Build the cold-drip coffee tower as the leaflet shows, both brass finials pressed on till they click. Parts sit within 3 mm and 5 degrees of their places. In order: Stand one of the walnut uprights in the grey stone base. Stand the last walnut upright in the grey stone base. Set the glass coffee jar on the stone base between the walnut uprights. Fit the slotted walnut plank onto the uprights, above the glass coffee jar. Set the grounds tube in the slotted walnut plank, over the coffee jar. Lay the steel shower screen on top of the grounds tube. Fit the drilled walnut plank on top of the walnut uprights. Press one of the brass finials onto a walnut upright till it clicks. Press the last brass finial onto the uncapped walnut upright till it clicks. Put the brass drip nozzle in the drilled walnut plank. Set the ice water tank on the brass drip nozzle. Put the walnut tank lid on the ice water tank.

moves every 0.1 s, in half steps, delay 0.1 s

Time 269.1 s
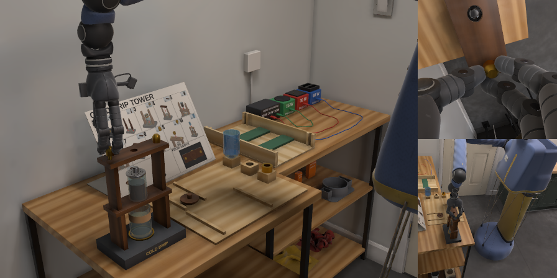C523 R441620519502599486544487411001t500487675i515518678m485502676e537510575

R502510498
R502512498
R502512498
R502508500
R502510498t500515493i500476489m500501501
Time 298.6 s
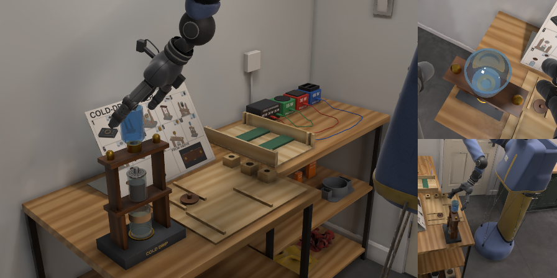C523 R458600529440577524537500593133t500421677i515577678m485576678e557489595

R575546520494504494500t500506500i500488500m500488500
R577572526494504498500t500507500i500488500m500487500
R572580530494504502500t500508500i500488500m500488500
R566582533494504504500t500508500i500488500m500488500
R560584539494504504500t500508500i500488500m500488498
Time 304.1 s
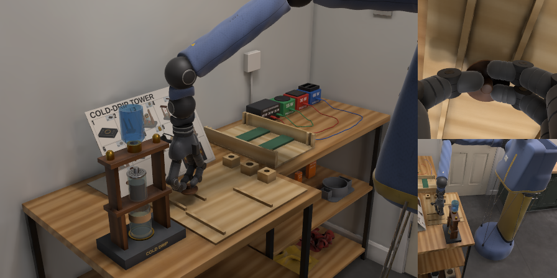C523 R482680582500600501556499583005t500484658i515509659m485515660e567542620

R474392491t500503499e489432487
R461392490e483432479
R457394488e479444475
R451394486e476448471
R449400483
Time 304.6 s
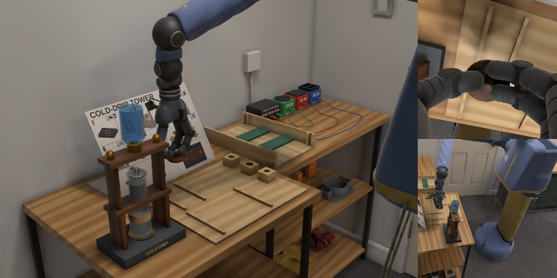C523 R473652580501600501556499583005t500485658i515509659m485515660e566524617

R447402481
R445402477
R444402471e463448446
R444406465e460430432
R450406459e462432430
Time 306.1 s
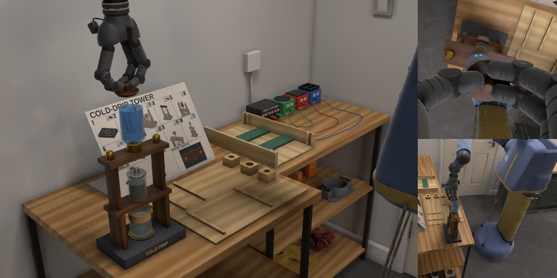C523 R451591536501600502556498583005t500485658i515509659m485515660e550477576

R507526476
R504522492
hold
hold
hold
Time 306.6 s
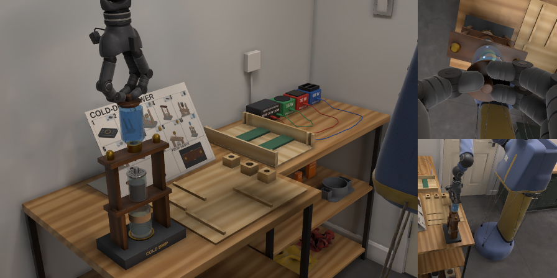C523 R452595531501600501556498583005t500485658i515509659m485515660e549479575

hold
R502502500
R504508502
R504512500
R502512498
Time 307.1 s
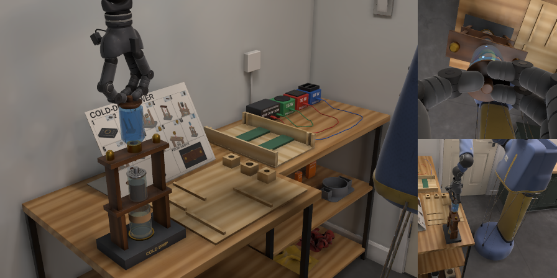C523 R453596531501600501556498583005t500485658i515509659m485515660e549480575

R502512498
R502512498
hold
hold
Rt500502499i500499500m500497499
Rt500501500i500499500m500499500
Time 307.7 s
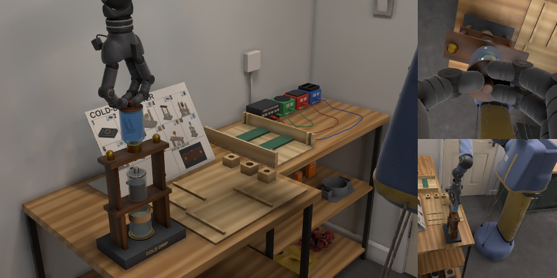C523 R453599531501600501556498583004t500485658i515508659m485515660e548482576

R500498498t500499500i500501500m500501500
Rt500498500i500503500m500502500
Rt500496500i500505500m500504500
Rt500495500i500505500m500505500
Rt500487501i500515501m500514500
R502496498t500478502i500519501m500521501
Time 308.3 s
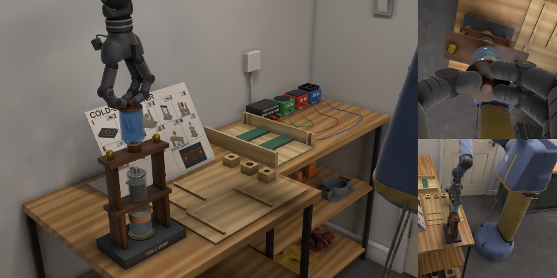C523 R453599531501600501556498583011t500481658i515512659m485518660e548482576

R502484498t500478501i500518501m500519501
R504470496500500502500t500482501m500514500
R508458496500500508500t500498500m500501499
R520454497501500514500t500506500m500495500
R542456496501500522500t500509499
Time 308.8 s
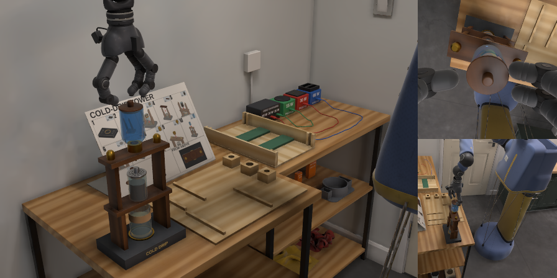C523 R453594531498600501556500583058t500456659i515533660m485540660e551478577

R562462495504500530500m500496500
R572470494504500534500
R574478492502500534500t500501500
R574480490502500532500
R569482488502500530500
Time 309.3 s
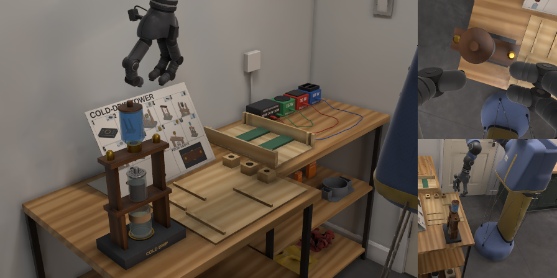C523 R468585530472596504554512583046t500465658i515534660m485534660e569470596

R558484489501498524500e554488541
R544488492501498516500
R524494495500500508500
hold
hold
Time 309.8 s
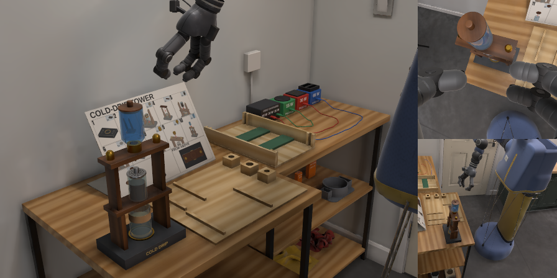C523 R481582529453588505550522584046t500465658i515534660m485534660e581467605

hold
R516514493502498506500
R530534490507494512500
R531558488511490519500
R525574489513488523500
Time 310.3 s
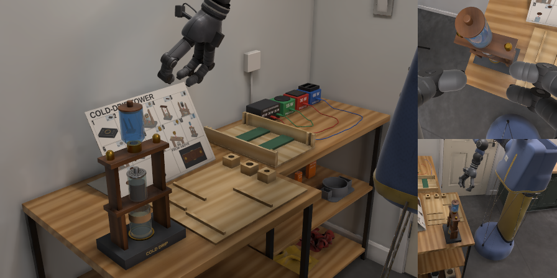C523 R484586529450586505548522585046t500465659i515534660m485534660e581469607

R521584489515486527500e464554506
R515580489518486529500e458560502
R514578491519488527500e450570499
R510578491519488527500e448582499
R506578492520490529500e446592499
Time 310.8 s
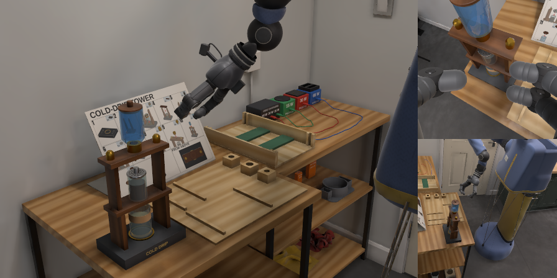C523 R488606527430571509532519593046t500465659i515534660m485534660e571482606

R504576494520490529500e450600499
R502574494519492527500e460600502
R498572494519492525500e466584496
R496562494515494521500e461536472
R494552496513496515500e446484431
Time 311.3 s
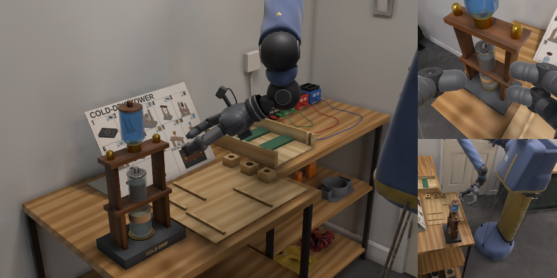C523 R488626526414550512519510598046t500465659i515534660m485534660e558506604

R492540496511498513500e432446387
R490538495511496513500e416438354
R488536497511498511500e424458350
R484534499509498510500e433488369
R488524497504498506500e456510420
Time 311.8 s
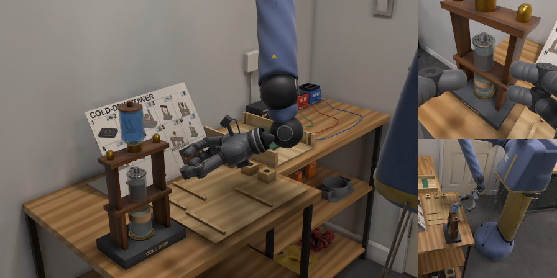C523 R485638527408537514516502599046t500465659i515534660m485534660e541501579

hold
hold
hold
hold
hold
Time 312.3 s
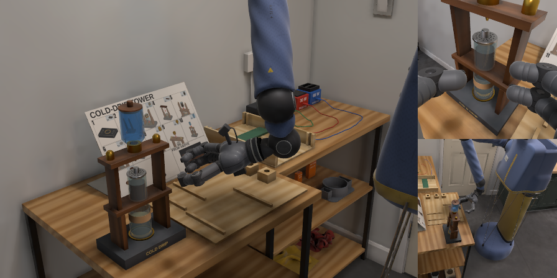C523 R484642527407534514515500599046t500465659i515534660m485534660e536503570

hold
R500496492
hold
hold
hold
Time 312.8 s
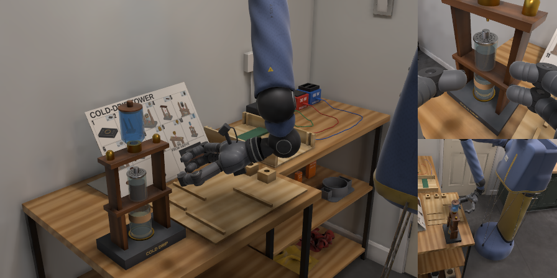C523 R484641527407534514515500599046t500465659i515534660m485534660e537503570

R491500474500502498500t500497504i500507508m500506508
R480502455500504496500t500491514i500509516m500509516
R474504455500506494500t500479517i500519515m500519515
R476502457498504496500t500481512i500514508m500514508
R476502453498504496500i500512503m500512503
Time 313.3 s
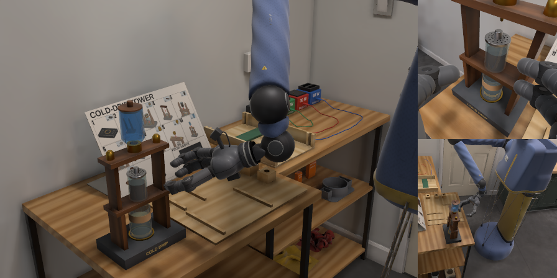C523 R479642520409538518519499598077t500450674i515549676m485549676e545524593

R473500447500502496500t500493501
R469506450500504496500t500499499
R465504452498504496500t500499499
R466508456498506496500
R464506460498506496500
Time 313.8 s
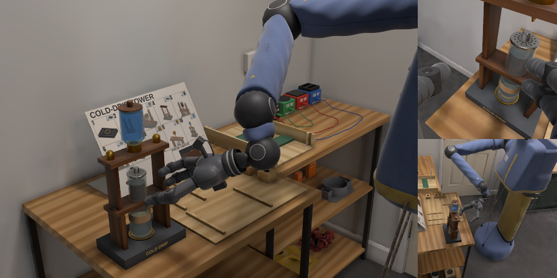C523 R471644509412542521523500597094t500441676i515558678m485558678e556564605

R456508462500506496500
R446508467500506496500
R451506478500504496500
R462502496500504498500
R476500507
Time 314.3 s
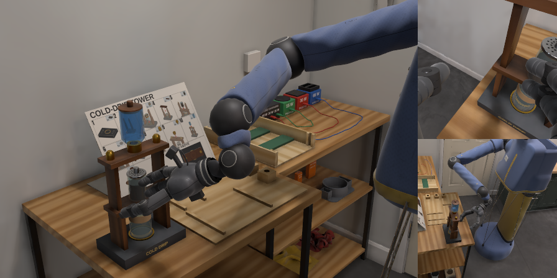C523 R458646502415547525528499596095t500441676i515558678m485558678e557589596

R484498509e487456511
R492496506e493462512
Re494476506
hold
hold
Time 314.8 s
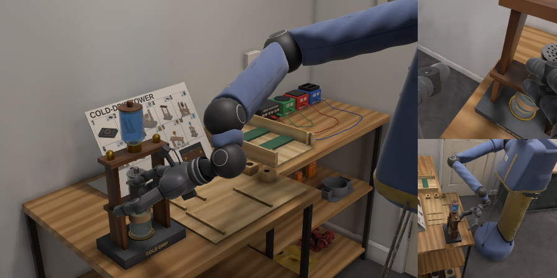C523 R455647504415547526529499596095t500441676i515558678m485558678e556585597

R502498496
hold
R502498498
R500496502
R498494504
